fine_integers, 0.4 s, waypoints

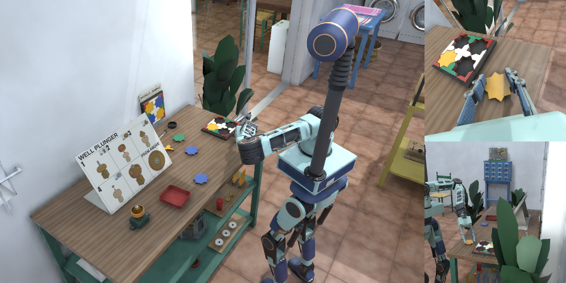R 485 30 33, 60 -39 -70, -55 -84 -1, 54. Base. Camera -627 1073 1153, 64 -48 -61, -60 -80 0
48514,2978,3328,26027,-7774,10895,5408,0,0,0

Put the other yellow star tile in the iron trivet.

49357,2760,5886,26140,-7673,10840,4436,17,60,0
